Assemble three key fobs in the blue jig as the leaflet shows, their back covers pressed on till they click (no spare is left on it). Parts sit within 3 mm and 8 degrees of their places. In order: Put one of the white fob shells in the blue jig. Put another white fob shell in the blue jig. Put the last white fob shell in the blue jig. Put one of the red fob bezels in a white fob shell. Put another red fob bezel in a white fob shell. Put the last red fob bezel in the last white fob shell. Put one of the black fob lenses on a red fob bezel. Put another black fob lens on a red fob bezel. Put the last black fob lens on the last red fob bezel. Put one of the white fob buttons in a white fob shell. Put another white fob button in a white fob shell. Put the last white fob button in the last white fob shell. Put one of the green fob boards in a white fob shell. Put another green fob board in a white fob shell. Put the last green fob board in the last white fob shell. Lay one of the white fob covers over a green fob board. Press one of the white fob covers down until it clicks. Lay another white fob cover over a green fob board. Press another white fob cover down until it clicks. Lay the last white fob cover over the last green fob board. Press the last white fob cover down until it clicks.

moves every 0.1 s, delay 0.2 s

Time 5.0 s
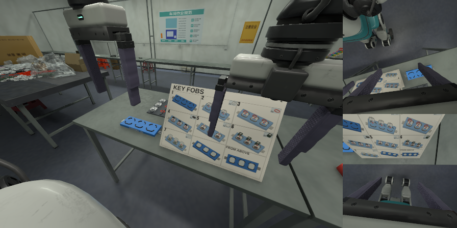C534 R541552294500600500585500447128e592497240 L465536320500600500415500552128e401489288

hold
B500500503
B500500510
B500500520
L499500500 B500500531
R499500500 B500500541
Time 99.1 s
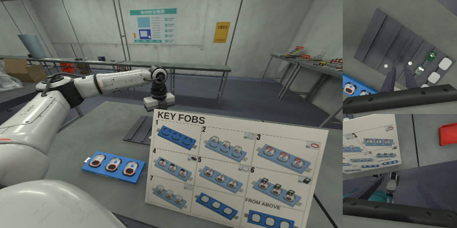C534 R574552252500600500585500447128e620508197 L490600362500600499586501552028e421537329

L510510508501491500500
L503509503
L500505501
hold
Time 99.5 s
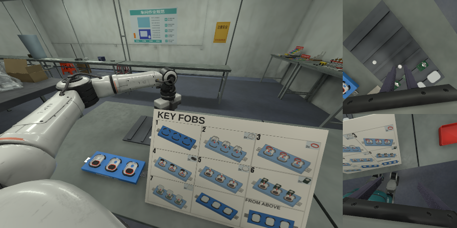C534 R575552252500600500585500447128e620508197 L497604366500600499572501570028e431538332

hold
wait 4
L499504500
L499508499
L500510499
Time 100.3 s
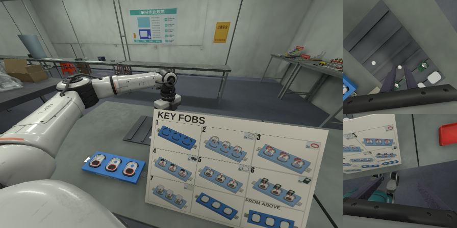C534 R575552252500600500585500447128e620508197 L497604367500600500572500570028e431538332

L500508500500500500486
L500504500
hold
hold
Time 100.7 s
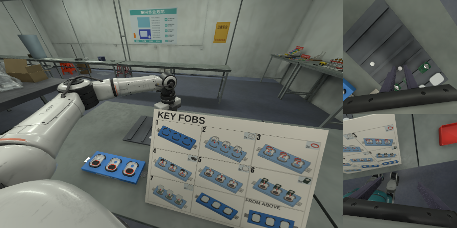C534 R575552252500600500585500447128e620508197 L497608366500600500572500569028e431540332

L500500500500500500497
hold
L500499500
L500493500500500500496
L499487498500500500509
L491482490
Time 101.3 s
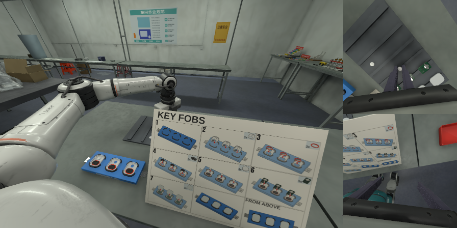C534 R575552252500600500585500447128e620508197 L497608366500600500572500570015e431540332

L481481480
L471487469
L464495461
L461499457
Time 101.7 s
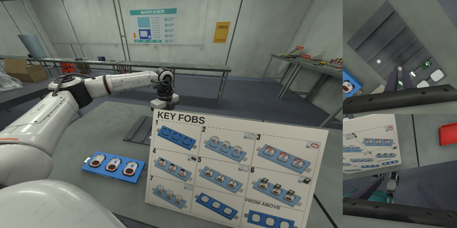C534 R574552252500600500585500447128e620508197 L493601362500600501572500569015e425537330

L462500457
L468500460
L474501463
L482501468
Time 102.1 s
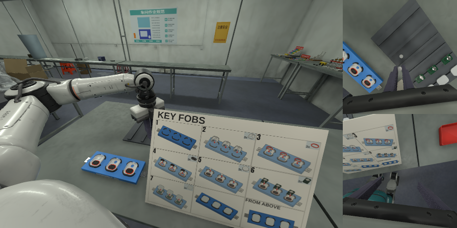C534 R575552252500600500585500447128e620508197 L477600344500600501572499569015e405539321

L488501474
L493504482
L497505490
L499503496
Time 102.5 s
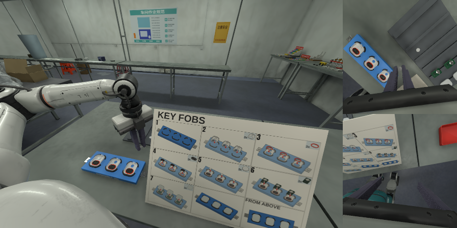C534 R575552252500600500585500447128e620508197 L468600330500600501572499570015e395540313

hold
hold
B499500500
B490500500
B476500500
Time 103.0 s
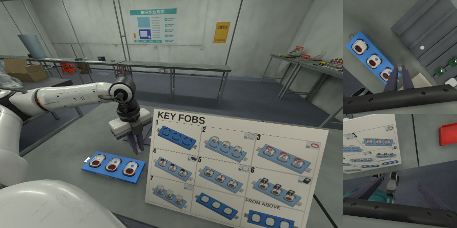C534 R575552252500600500585500447128e620508197 L467601327500600500572500570015e394540312

B467500500
B468500500
B481500500
hold
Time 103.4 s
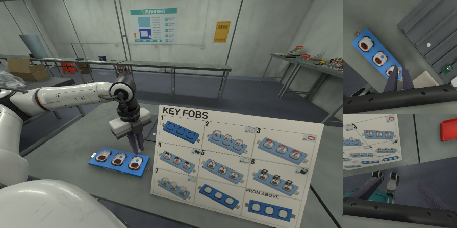C534 R575552252500600500585500447128e620508197 L467601327500600500572500569015e394540312

hold
L501501501
hold
hold
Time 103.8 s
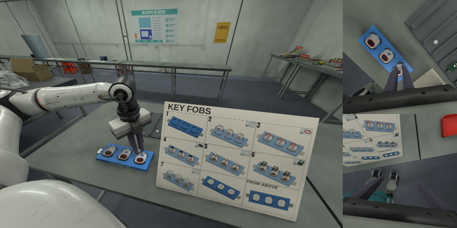C534 R574552252500600500585500447128e620508196 L467601327500600500572500570015e394540312

hold
L504505498
L507510497
L506511498
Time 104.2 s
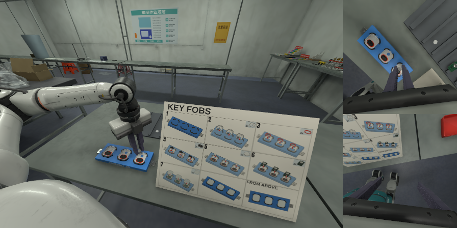C534 R575552252500600500585500447128e620508197 L468601327500600500572500569015e394540312

L503510499
L501506500
hold
hold
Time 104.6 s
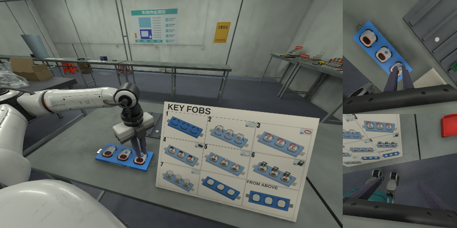C534 R575552252500600500585500447128e620508197 L470606326500600500572500570015e396541314

L499500500
hold
hold
hold
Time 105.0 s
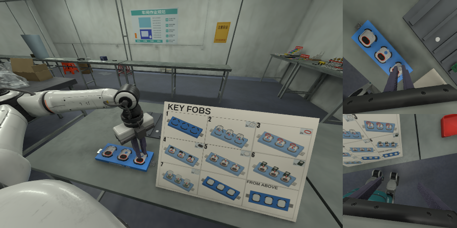C534 R575552252500600500585500447128e620508197 L470606326500600500572500570015e396541314

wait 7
L501502500
L501503500
hold
L500501500500500500510
L500500500500500500506
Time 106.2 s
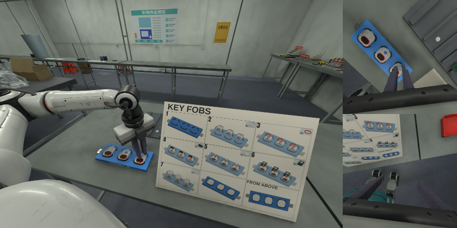C534 R575552252500600500585500447128e620508197 L470607326500600500572500569015e396541314

hold
L500500500
hold
hold
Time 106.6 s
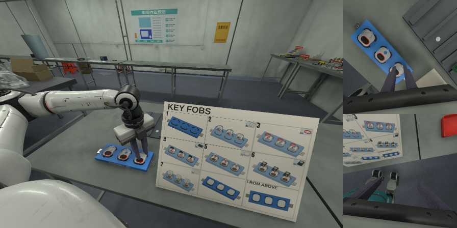C534 R575552252500600500585500447128e620508197 L470607326500600500572500569021e396542314

L500499500
L500492500500499500500
L501485504500498500507
L506484519500495500500
L511486536500492500500
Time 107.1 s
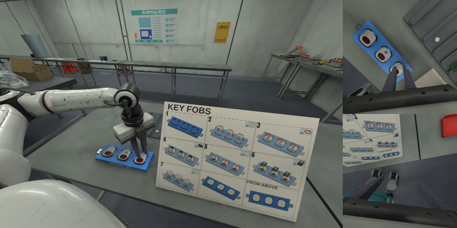C534 R575552252500600500585500447128e620508197 L470605326500600500571500570021e396541314

L515492550500491500500
L517498558500490500500
L517501556501490500500e529497518
L515503550501490500500e529497516
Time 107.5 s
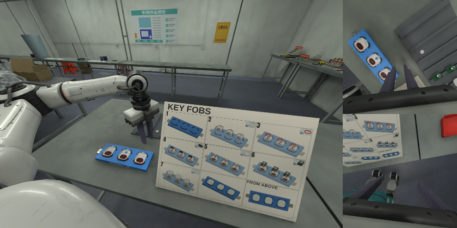C534 R575552252500600500585500447128e620508197 L475600344500600499562501578028e403540319

L512507540501490500500e524500512
L508513528501491500500e517503508
L504514515502495500500e507503503
L501512505502498500500
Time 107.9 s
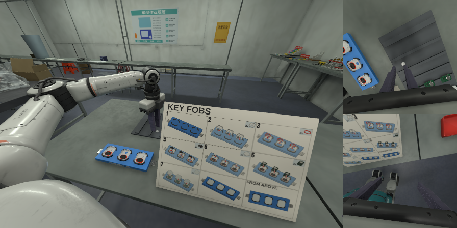C534 R575553252500600500585500447128e620508197 L481602364500600498550501587028e415540327

L500507500
hold
hold
hold
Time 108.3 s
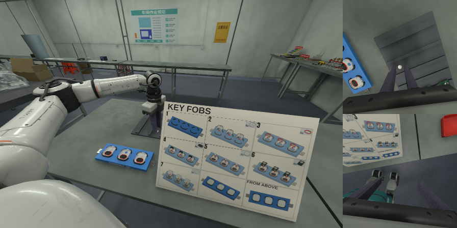C534 R575552252500600500585500447128e620508197 L482606366500600500547500588028e418541328

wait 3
L500505501
L500509501
L500509500
L500507500500500500486
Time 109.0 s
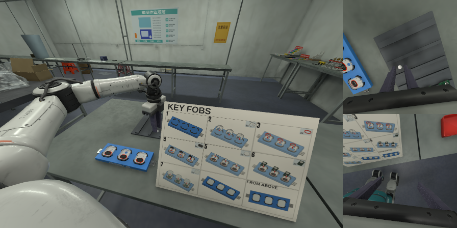C534 R575552252500600500585500447128e620508197 L482607366500600500547500588028e417541328

L500504500
L500502500
hold
hold
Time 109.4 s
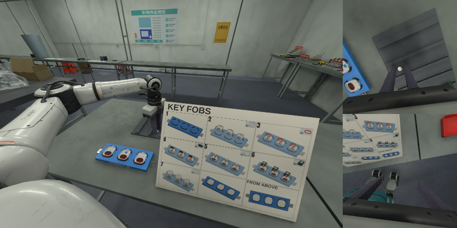C534 R575552252500600500585500447128e620508197 L482610366500600500547500588028e417542328

hold
L500500500500500500497
hold
L500498500500500500496
L500493500500501500508
L499486498500504500500
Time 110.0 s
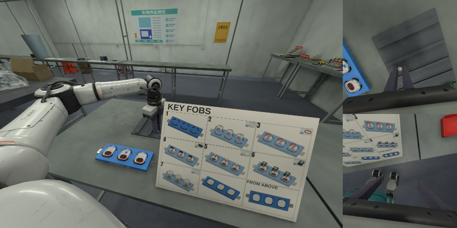C534 R575552252500600500585500447128e620508197 L482610366500600500547500588015e417542328

L492479491500512500500
L484476482500521500500
L474483469499528500500
L465492459499530500500
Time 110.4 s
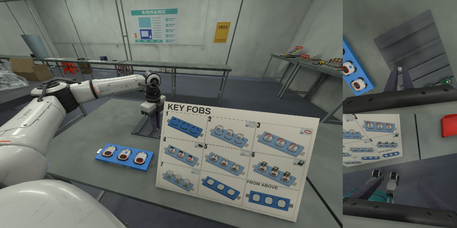C534 R574552252500600500585500447128e620508197 L480604364500600500554500584015e415540327

L461498455499531500500
L462501455499532500500
L466502458499531501500
L470504464499530501500
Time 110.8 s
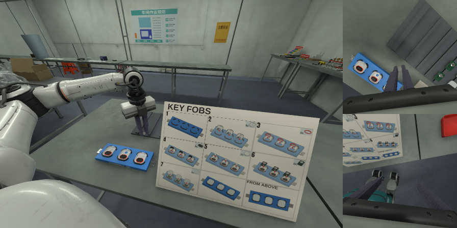C534 R575552252500600500585500447128e620508197 L466599348500600501586499552015e398540316

L478510473498528501500
L485514482498524500500
L493514491499514500500
L498511498
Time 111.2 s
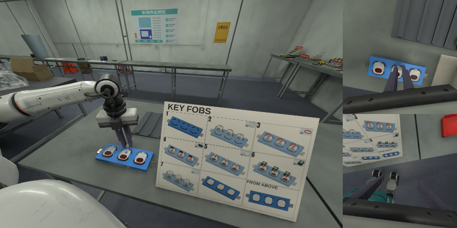C534 R575552252500600500585500447128e620508197 L453602333500600501600500508015e385542302

L500507500
hold
L500500500
hold
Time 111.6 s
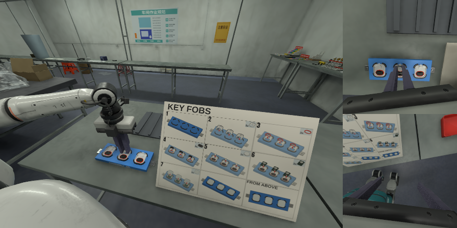C534 R575552252500600500585500447128e620508197 L451606330500600500600500495015e383542299

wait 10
L500501501
L501502501
hold
L500500500500500500510
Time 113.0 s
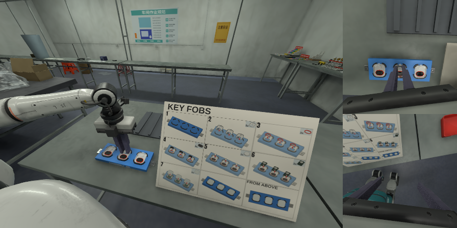C534 R575552252500600500585500447128e620508197 L451607330500600500600500496015e383542299

L500500500500500500506
hold
hold
hold
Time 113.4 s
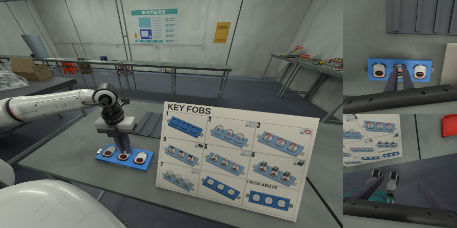C534 R575552252500600500585500447128e620508197 L452607330500600500600500496023e383542299

hold
L500499500
L500492500
L502485503500501500503
L512484514
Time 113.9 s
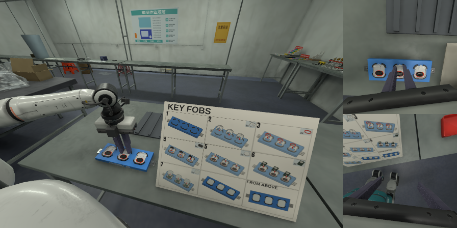C534 R575552252500600500585500447128e620508197 L452606330500600500600500496021e383542299

L524486527500502500500
Re500500501 L534492537500503500500e534494537
L540497543500503500500
L542500546501504500500
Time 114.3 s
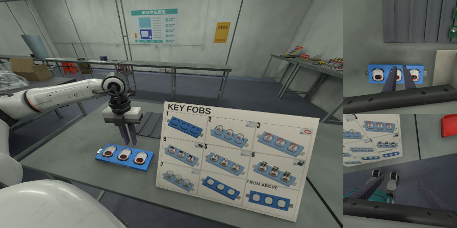C534 R575552252500600500585500447128e620508197 L459600339500600499600500493023e389542307

L543501545501504500500
L546500541501504500500
L550501536501504500500e554494524
L555501529502504499500e557495520
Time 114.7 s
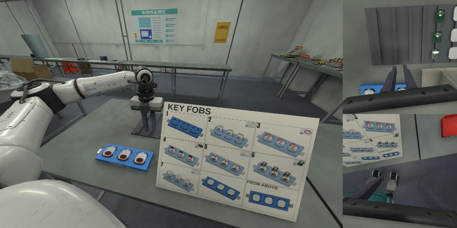C534 R575552252500600500585500447128e620508197 L478600358499600499599500488024e409540323

L557500523502503499500
L553501519501503499500
L547502516501504500500
L538505513
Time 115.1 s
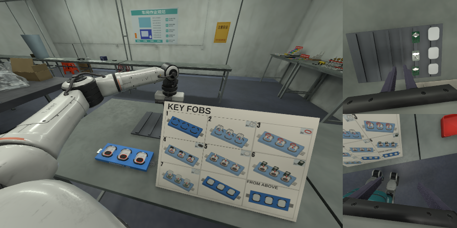C534 R575552252500600500585500447128e620508197 L502599370500600499598500482024e434538332

L529508510501502499500
L516511506
L506511502
L501507501501500500500
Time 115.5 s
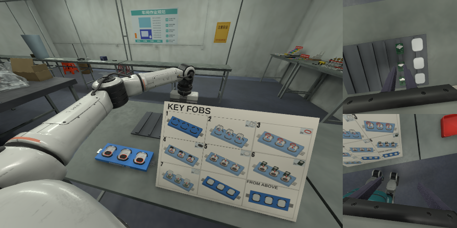C534 R574552252500600500585500447128e620508197 L517602375500600499598500478024e455538333

hold
hold
hold
hold
hold
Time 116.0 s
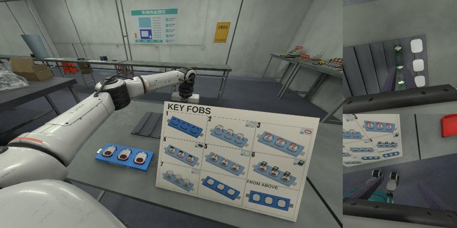C534 R575552252500600500585500447128e620508197 L518604376500600500598500478024e456540333

hold
L500504500
L500508500
L500510500
L500508500
hold
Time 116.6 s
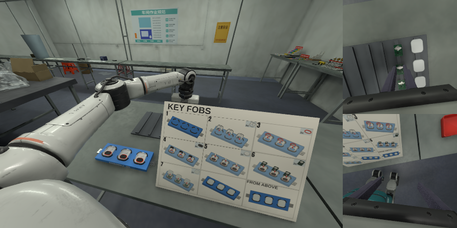C534 R575552252500600500585500447128e620508197 L518606376500600500598500478024e456541333

L500501499500500500490
hold
hold
hold
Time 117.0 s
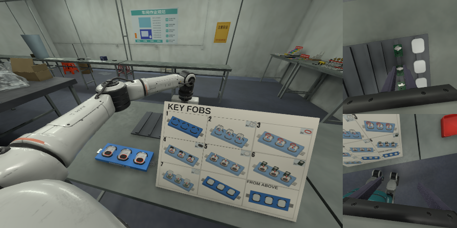C534 R575552252500600500585500447128e620508197 L518608376500600500598500478024e456542333

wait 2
L500499501
L500492501
L497484499
L483480492
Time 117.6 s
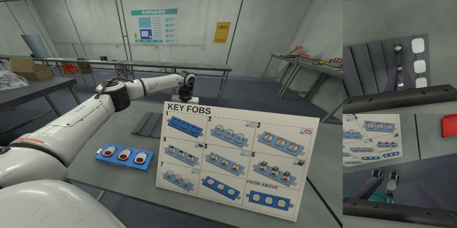C534 R575552252500600500585500447128e620508197 L518608376500600500598500478015e456542333

L467481486
L453489481
L445496477
L441500475
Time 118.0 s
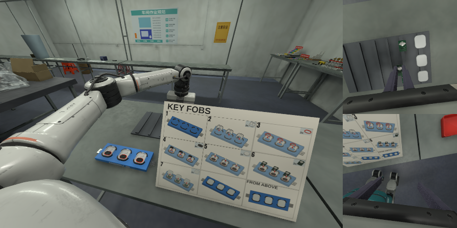C534 R575552252500600500585500447128e620508197 L510600373500600500598500478015e446538334

L440500474
L441501473
L445501470
L459501458
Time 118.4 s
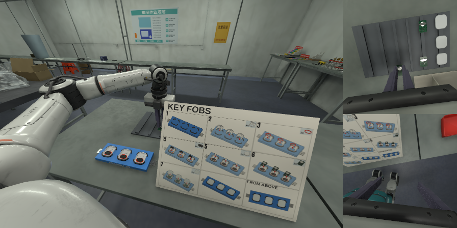C534 R575552252500600500585500447128e620508197 L485599362500600501598500478015e418539328

L475501447
L492501446e480498483
L505502450
L508508460
